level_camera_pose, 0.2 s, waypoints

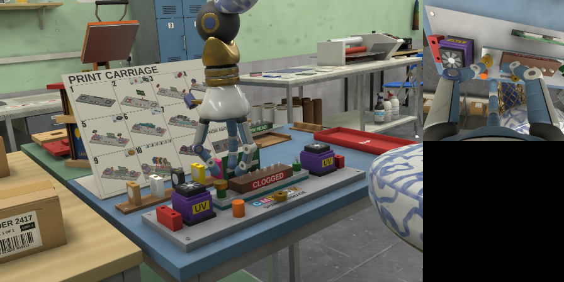R 14 228 713, 0 100 0, 97 0 25, 33, tips 0 -25 146, 21 12 146, -21 12 146. Base. Camera 304, -2 24 97, 100 8 0
R503557428500600500597500525033t500500500i500500500m500500500 B500500500

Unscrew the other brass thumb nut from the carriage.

R500559428500600500600500499033m500501500
